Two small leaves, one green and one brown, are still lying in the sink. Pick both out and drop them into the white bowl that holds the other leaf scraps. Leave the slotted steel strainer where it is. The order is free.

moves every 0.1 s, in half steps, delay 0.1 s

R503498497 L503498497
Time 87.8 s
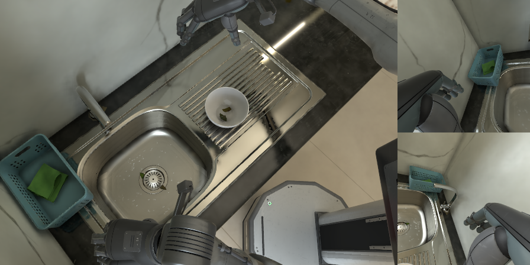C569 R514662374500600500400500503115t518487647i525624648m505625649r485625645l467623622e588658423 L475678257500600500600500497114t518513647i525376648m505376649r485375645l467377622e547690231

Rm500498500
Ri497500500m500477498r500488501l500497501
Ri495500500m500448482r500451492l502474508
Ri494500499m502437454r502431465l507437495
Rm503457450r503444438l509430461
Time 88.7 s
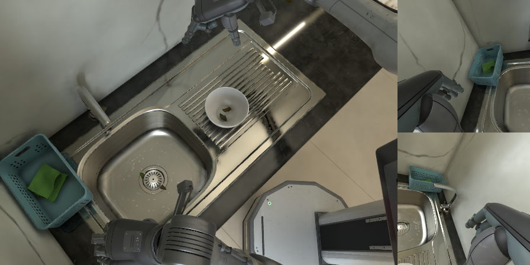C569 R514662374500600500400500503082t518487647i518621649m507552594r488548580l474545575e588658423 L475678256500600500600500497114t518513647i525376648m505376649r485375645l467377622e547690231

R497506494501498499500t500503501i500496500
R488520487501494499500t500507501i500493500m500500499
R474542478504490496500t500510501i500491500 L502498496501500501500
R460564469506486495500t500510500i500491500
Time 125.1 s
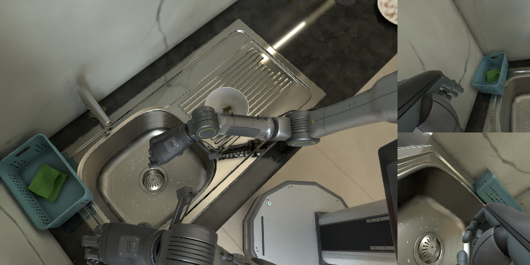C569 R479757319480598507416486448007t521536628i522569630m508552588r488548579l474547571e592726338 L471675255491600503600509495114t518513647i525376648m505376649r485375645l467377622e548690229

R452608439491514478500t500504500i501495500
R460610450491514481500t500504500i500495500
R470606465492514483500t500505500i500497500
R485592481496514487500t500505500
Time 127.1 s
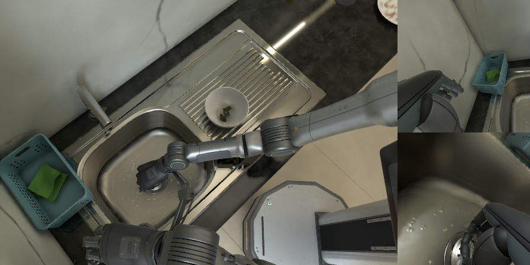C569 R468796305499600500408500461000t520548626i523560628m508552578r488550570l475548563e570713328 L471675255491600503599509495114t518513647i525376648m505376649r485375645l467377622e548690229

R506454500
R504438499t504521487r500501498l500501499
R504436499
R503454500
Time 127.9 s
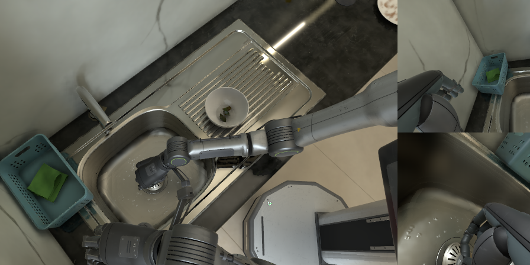C569 R469786306500600500408500461000t520549627i523560629m508553575r488551567l474550561e575717328 L471675255491600503600509495114t518513647i525376648m505376649r485375645l467377622e548690229

Rt502509494i502491493m500501497l500501498
R507504496497498500500t501504497i501496497m500501497r499501497l500501498
R515518489492496497500t501499500i501501500m500501497l499501498
R519534482487492495500t500497500i500502500m500500502r500500501l500499501
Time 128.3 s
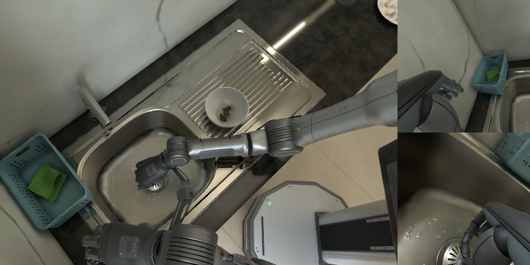C569 R469786305500600500408500461000t520548626i523560629m508555571r488552564l473551558e575717328 L471675255491600503600509495114t518513647i525376648m505376649r485375645l467377622e548690229

R519544477487492495500i500502500m500498506r500499505l502498504
R514546476490492495500t500499500m500498507r500498506l502497505
R511542479t502508496i502492495m499498506r500498505l502498505
R509536486t503517491i504484490
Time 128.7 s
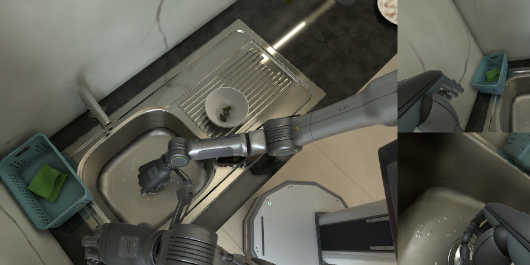C569 R472792302503600494410500457000t520546626i523563629m508553576r488550568l474549561e573716329 L471675255491600503600509495114t518513647i525376648m505376649r485375645l467377622e548690229

R506528492t503520488i503482487m500501500r500501500l500501500
R503518497t503515492i503487491m500500497r500501497l500501497
R503510500t503510494i503491494m500500497
R501502504t502505497i502495497m500501497r500501497l500501498
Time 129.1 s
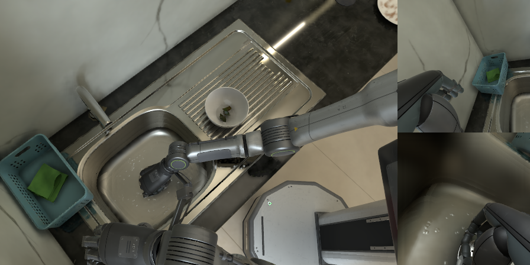C569 R472798300504600493410500456000t520549625i523560628m508553577r488550569l474549562e571714328 L471675255491600503600509495114t518513647i525376648m505376649r485375645l467377622e548690229

R500498508t501500500i501500500m500501497r500501497l500501498
R497496511t501496501i501503501m500501497l500501498
R495496513t500496501m500500501r500500501l501500501
R497496511m500499504r500499503l501499503
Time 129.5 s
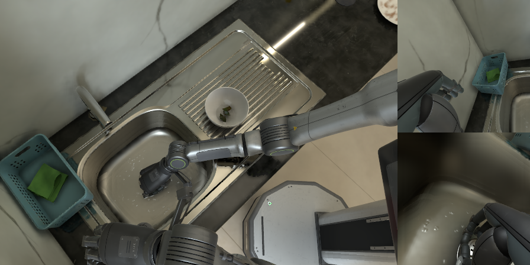C569 R472798301504600493410500456000t520547626i524562628m508554573r488551565l474550559e570714328 L471675255491600503600509495114t518513647i525376648m505376649r485375645l467377622e548690229

Rt501508496i501493496m500499506r500499505l501498504
R501492504t503517491i503485490m500499503r500499503
R501482504t503520488i503482487m500500499r499500500l501500500
R500480508t503514492i503487491m500500497r499501497l500501497
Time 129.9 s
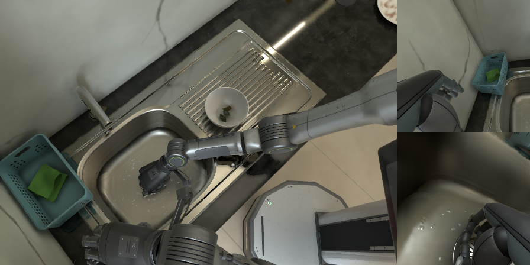C569 R471798303504600493410500456000t520548625i524560627m508552579r488550570l474548563e569713329 L470675255491600503600509495114t518513647i525376648m505376649r485375645l467377622e548690229

R498484513t503509495i503491495m500500497r500501497
R497496514t502505498i502496498m500501497r500501497l500501498
R498506510t501500500i501500500m500501497r500501497l500501498
R498512504t501496502i501504502m500501497r500501497l500501498
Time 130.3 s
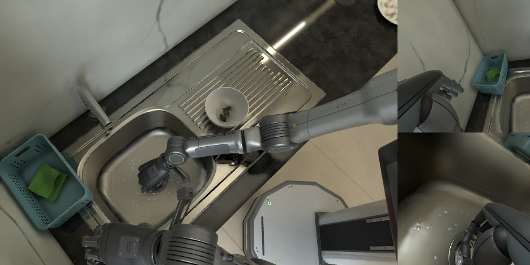C569 R471796305504600493410500456000t520548625i523560627m508553575r488551567l474549560e570713331 L471675255491600503600509495114t518513647i525376648m505376649r485375645l467377622e548690229

R501514501t500496501m500500501r500500501l501500501
R503512500m500499504r500499504l501499504
Rt501508496i501492495m500499506r500498505l501498505
R504494499t503517491i503484490r500499503
